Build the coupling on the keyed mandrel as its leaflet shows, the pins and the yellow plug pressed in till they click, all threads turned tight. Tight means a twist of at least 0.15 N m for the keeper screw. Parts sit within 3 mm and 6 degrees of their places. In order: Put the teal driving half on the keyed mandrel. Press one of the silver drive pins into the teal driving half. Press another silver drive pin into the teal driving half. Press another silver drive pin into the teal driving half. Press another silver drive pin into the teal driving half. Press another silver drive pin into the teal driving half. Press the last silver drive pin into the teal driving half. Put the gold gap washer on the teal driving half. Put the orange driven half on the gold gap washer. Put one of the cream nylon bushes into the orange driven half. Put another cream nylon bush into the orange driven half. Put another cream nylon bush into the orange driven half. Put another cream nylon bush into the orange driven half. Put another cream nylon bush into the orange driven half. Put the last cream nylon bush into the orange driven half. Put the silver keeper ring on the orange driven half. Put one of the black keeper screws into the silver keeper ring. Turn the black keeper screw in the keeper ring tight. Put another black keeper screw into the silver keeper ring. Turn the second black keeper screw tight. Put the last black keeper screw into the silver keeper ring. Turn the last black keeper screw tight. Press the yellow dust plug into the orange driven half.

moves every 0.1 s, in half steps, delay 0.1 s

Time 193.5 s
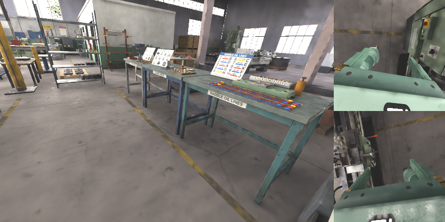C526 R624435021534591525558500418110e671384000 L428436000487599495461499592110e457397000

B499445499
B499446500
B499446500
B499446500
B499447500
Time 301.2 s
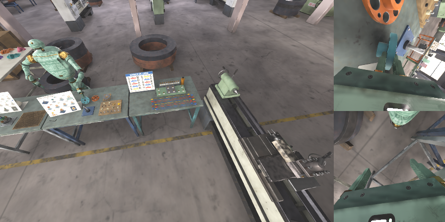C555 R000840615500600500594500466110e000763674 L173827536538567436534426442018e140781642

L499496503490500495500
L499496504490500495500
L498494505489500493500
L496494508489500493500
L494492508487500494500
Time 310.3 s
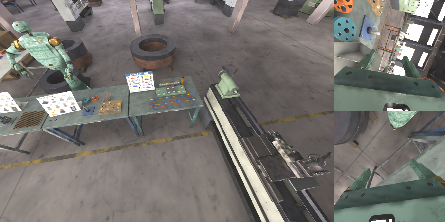C555 R000789615500600500594500466110e000712672 L159766559548530418515405474075e098760667

R500460500e499458496 L501460502e485458493
R500460500e499458498 L500460500e484458491
R500466500e501462497 L500466500e485458493
R500474500e501466497 L500474500e487460494
R500484500e501478497 L500484500e487472492
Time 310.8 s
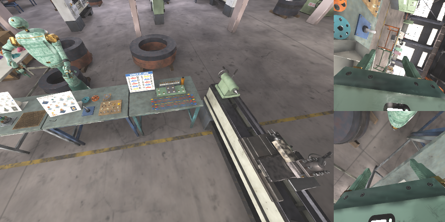C555 R000779615500600500594500466110e000701671 L159756559548530418515405474075e094749665

Le487488492
hold
hold
R501496502
hold
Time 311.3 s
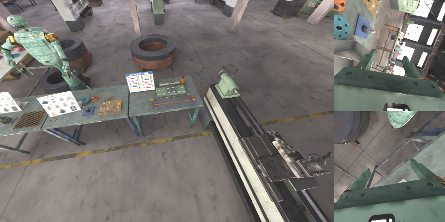C555 R000778615500600500594500466110e000698671 L159755559549530418515405474075e092745664

hold
L499492496500502500500
L498480488502506495500
L498464475504510488500
L498446465508516482500
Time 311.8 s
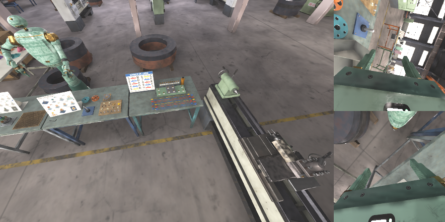C555 R000778615500600500594500466110e000698671 L159752557547530417511405472075e093745663

L495430457511520477500
L492416454515524469500
R500500500 L488404453520528461500
L486396456524530455500e576466462
L487390464530530447500e587456463
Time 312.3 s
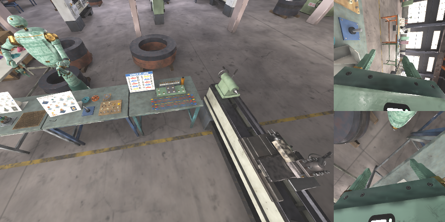C555 R000778615500600500594500466110e000698671 L157731545537530412478411460075e105741656

L492388477535530439500e594444465
L499394492541528430500e597434468
L512398509547526424500e601422475
L530404530555520417500e602410483
L547406547560514417500e602398493
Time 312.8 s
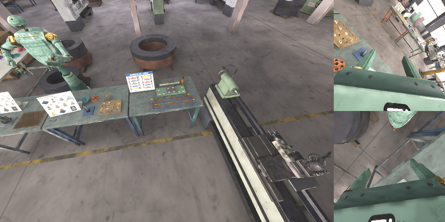C555 R000778615500600500594500466110e000698671 L157702543538541417424463447075e130725647

L549410548551504439500e597384499
L547422543535494473500e585376506
L552436545524484496500e574374516
L551448548517478505500e560382525
L541454545511476507500e543396525
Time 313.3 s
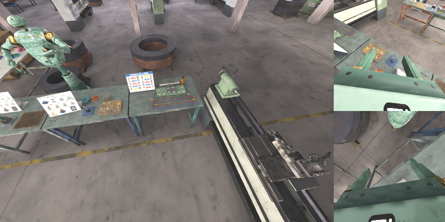C555 R000778615500600500594500466110e000698671 L170682555557552436421513440075e154695648

L539460543506476506500e529408522
L545468550507472508500e522422526
Re498496501 L556476561505468509500e521428535
L563484571504466511500e519434546
L569492581503464514500e517446547
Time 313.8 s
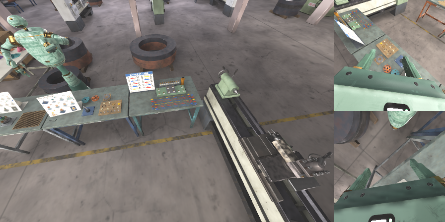C555 R000778615500600500594500466110e000697671 L183674569568559456439512421075e163671656

L567498587502462516500e514454552
L564506590502460516500e512462551
L559512587500462517500e510476547
L551518584500464517500e509484548
L543522578500466517500e507490542
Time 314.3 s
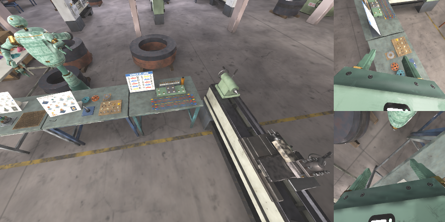C555 R000778615500600500594500466110e000697671 L200675593569570481469505405075e167660670

L534522573500468517500e505494538
Re503504503 L527524563499472515500e503498531
L521524552499478515500e504502528
L515520541498482513500e503504520
L510516535499486509500e502504518
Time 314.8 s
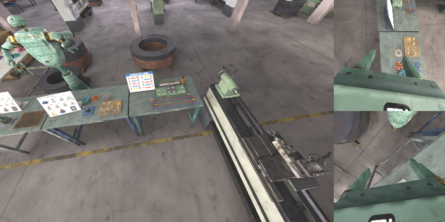C555 R000778615500600500594500466110e000698671 L208682611560580497495500400075e168659681

L506512523500490506500e500498513
L503508514499494504500e500498506
hold
hold
hold
hold
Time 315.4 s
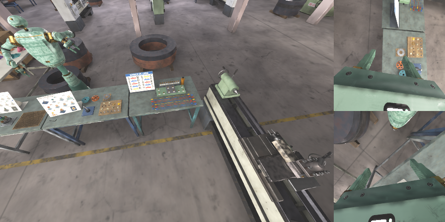C555 R000778615500600500594500466110e000698671 L209685614557582500500500400075e168659683

R502500499
R505500496499496498500
R509500490499490496500e505510496
R514502486498486494500e507516495
R520504484497484492500e508518493
R527504480497480492500e507520489
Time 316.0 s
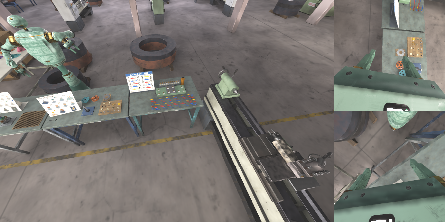C555 R000778613502600499596497472110e000700670 L209684614557582500500500400075e168659683

R532502476497476491500e510524486
R538502469493472487500e512528485
R543500466491466486500e515530482
R550498461489462487500e517532475
R557494456487458488500e518532468
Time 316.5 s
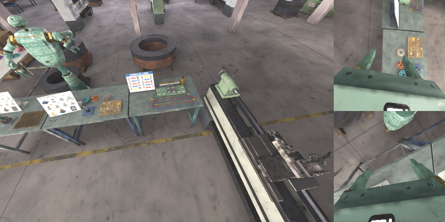C555 R000779606512599496599488497110e000706666 L209685614557582500500500400075e168659683

R561492451486454486500e521532463
R568488446484450485500e525530457
R575482443480446486500e527530452
R579474442476442487500
R582468439474438488500
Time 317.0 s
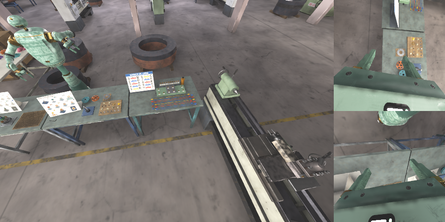C555 R000776592527596492588479542110e000715655 L209684614557582500500500400075e168659683

R585462436471436489500
R588454437469434490500
R589448439466430493500
R589440439463428496500e537490419
R587434441460428500500e536478417
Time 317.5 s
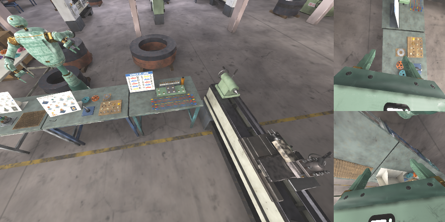C555 R000764574542590488539494592110e000718631 L209684614557582500500500400075e168659683

R582430445458428502500e537470419
R579426448457426505500e538462423
R574422450454426508500e539452425
R566420453453430510500e537442430
R559420458454432514500e536436434
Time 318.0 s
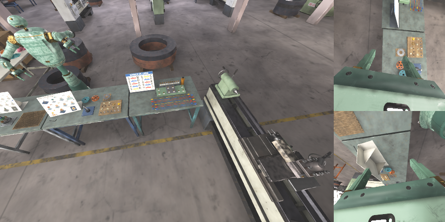C555 R011747561547587484478529593110e000709614 L209684614557582500500500400075e168659683

R552418460455434518500e536430440
R544418463456436520500e534424447
R537418466457440522500e531418455
R528420467457444524500e529414462
R521422469458448526500e526416472
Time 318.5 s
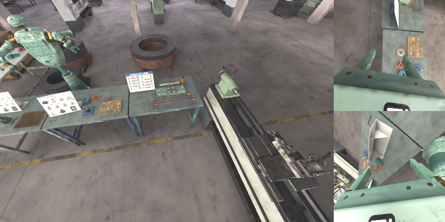C555 R024726550544587477426550545110e000690598 L209685614557582500500500400075e168659683

R517424471461452527500e526418478
R511426471465456527500e522420486
R506428475467462527500e519424493
R502430476469466526500e516426498
R497440480473470526500e517436500
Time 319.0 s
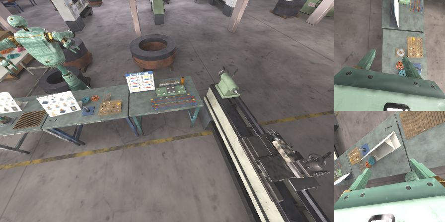C555 R029705542536586463407535491110e000667593 L209684614557582500500500400075e168659683

R495440480475474524500e514440504
R494446483478478521500e510450505
R495454487483482519500e511456507
R494458489486486515500e509460507
R495468491488490513500e505472507
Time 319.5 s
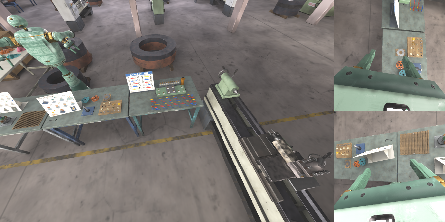C555 R028690537528584452407510464110e000652594 L209685614557582500500500400075e168659683

R495476493491492510500e504478505
R497486497496496506500
R497492499
R498498501498500501500
hold
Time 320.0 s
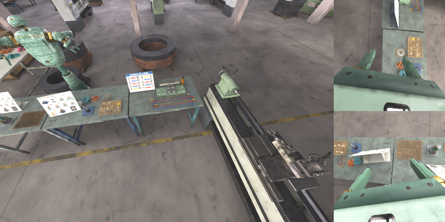C555 R027685535524582449409500458110e000647595 L209685614557582500500500400075e168659683

hold
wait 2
B500502500
B500504500
B500506500
R503498501 B500509500
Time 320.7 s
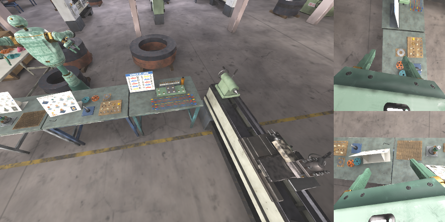C555 R027685535524582448409500458110e000647596 L209684614557582500500500400075e169659683

B500511500
B499512500
B499514500
B500517500
B500519500
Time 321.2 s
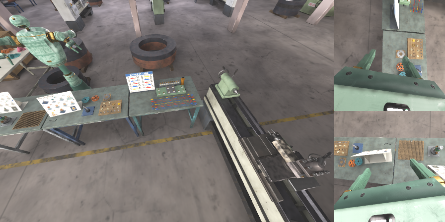C555 R033685536524582448409500458110e000647597 L215685615557582500500500400075e175659685

B499520500
B499522500
B499525500
B499527500
B499528500
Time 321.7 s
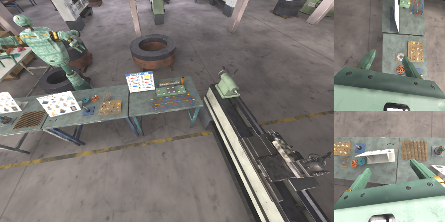C555 R044685539524582448409500458110e000647599 L227684618557582500500500400075e186659687

B500529500
B500531500
B499533500
B498535500
B499536500
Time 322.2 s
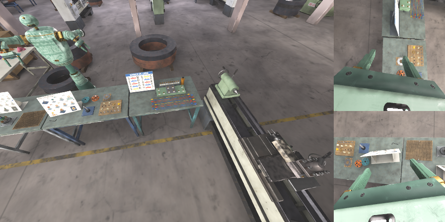C555 R062685542524582448409500458110e000647603 L244685621557582500500500400075e206659691

B499538500
B499539500
B499540500
B499542500
B498543500
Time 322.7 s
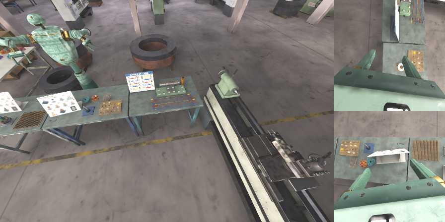C555 R081685546524582448409500458110e003647607 L263685625557582500500500400075e223659694

B498544500
B499545500
B499546500
B499547500
B499548500
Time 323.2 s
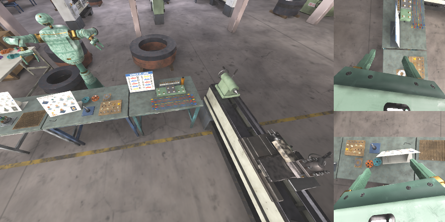C555 R104685551524582448409500458110e027647612 L286684631557582500500500400075e246659699

B498549500
B498549500
B498549500
B499550500
B499551500
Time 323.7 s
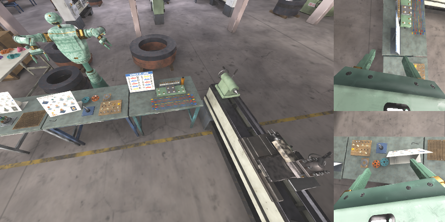C555 R130685557524582448409500458110e053647617 L312685636557582500500500400075e272659705

B498551500
B498551500
B499552500
B499552500
B498551500
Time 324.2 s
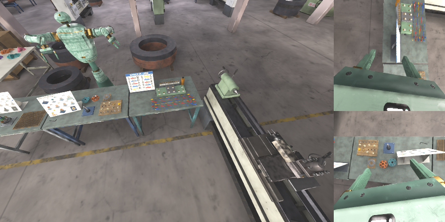C555 R157685562524582448409500458110e080647623 L339685642557582500500500400075e299659710

B498551500
B499551500
B499551500
B498551500
B498550500
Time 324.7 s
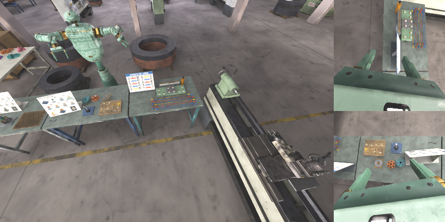C555 R184685568524582448409500458110e107647628 L366684647557582500500500400075e326659716

B499549500
B499549500
B498548500
B498547500
B499547500
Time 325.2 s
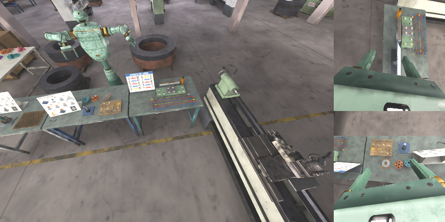C555 R211685573524582448409500458110e133647634 L393685653557582500500500400075e352659722

B499546500
B498545500
B498543500
B499542500
B499541500
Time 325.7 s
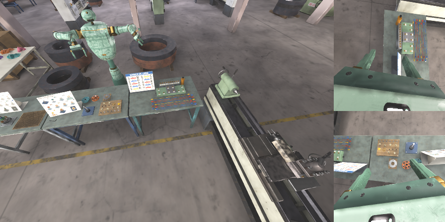C555 R235685579524582448409500458110e157647639 L417685658557582500500500400075e376659727

B499540500
B499539500
B499537500
B499535500
B499534500
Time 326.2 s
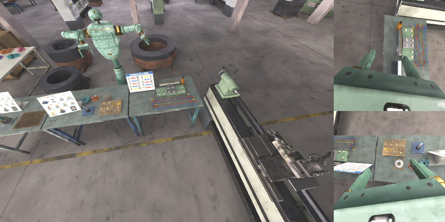C555 R256685583524582448409500458110e178647643 L438685662557582500500500400075e397659731

B499533500
B499531500
B499529500
B499527500
B499525500
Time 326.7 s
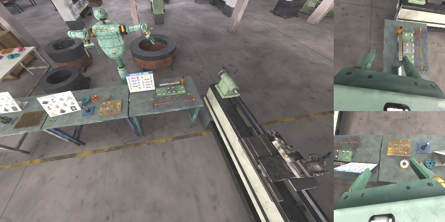C555 R273685587524582448409500458110e195647647 L455685666557582500500500400075e414659735

B499523500
B500522500
B500520500
B499518500
B499515500
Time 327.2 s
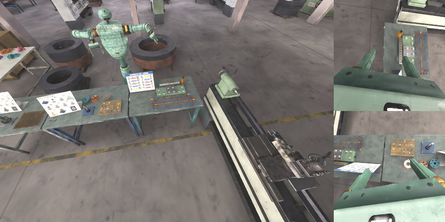C555 R285685589524582448409500458110e207647649 L467685668557582500500500400075e426659737

B500513500
B500512500
B500510500
B500507500
B500505500
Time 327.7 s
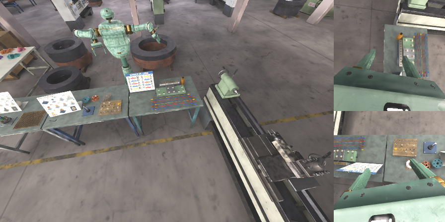C555 R291685590524582448409500458110e214647651 L473685670557582500500500400075e433659739

B499503500
hold
B500502500
B500503500
B500505500
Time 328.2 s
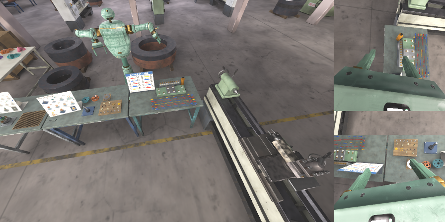C555 R293685591524582448409500458110e216647651 L475684670557582500500500400075e435659739

B500507500
B500509500
B500511500
B500514500
B499516500
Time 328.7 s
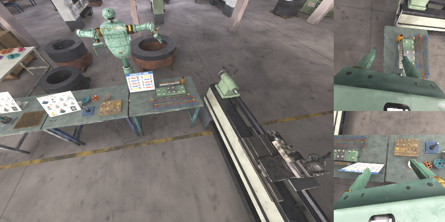C555 R297685592524582448409500458110e220647652 L479684671557582500500500400075e439659740

B499517500
B499519500
B500522500
B500524500
B499525500
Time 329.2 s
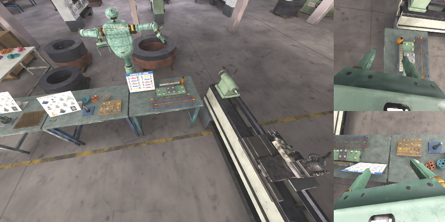C555 R307685594524582448409500458110e229647654 L489684673557582500500500400075e449659742

B499527500
B499529500
B499530500
B499532500
B499534500
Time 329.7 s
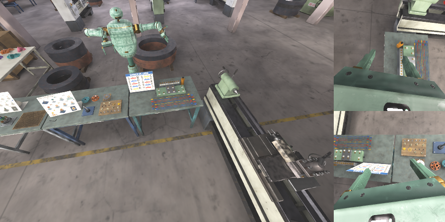C555 R321685597524582448409500458110e244647657 L503684676557582500500500400075e463659745

B499535500
B499536500
B499539500
B499540500
B499541500
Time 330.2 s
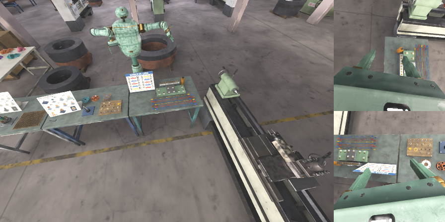C555 R340685601524582448409500458110e263647661 L522684680557582500500500400075e482659749

B498542500
B498543500
B499544500
B499546500
B498547500
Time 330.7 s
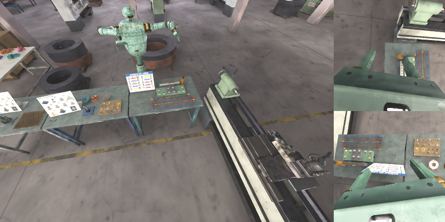C555 R363685606524582448409500458110e286647666 L545684685557582500500500400075e505659754

B498547500
B499548500
B499549500
B498549500
B498550500
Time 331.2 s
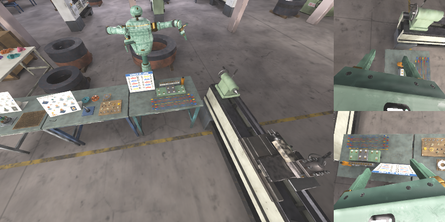C555 R388685611524582448409500458110e311647671 L570684690557582500500500400075e530659759

B499550500
B499551500
B498551501
B498551500
B499551500
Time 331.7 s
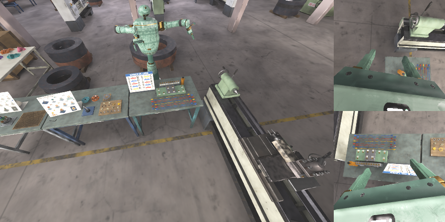C555 R415685616524582448409500458110e338647677 L597685696557582500500500400075e557659765

B499551500
B498551500
B498552500
B499551500
B499550500
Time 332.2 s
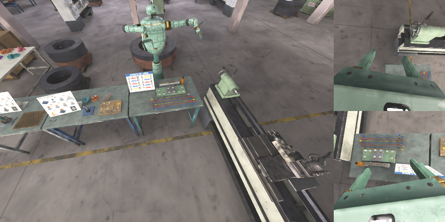C555 R442685622524582448409500458110e365647683 L624685702557582500500500400075e584659771

B498550500
B498550500
B498549500
B499548500
B499548500
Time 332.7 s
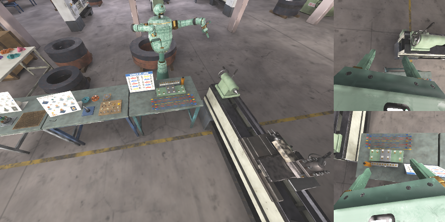C555 R469685628524582448409500458110e391647688 L651685707557582500500500400075e610659776

B498547500
B498546500
B499545500
B499544500
B499542500
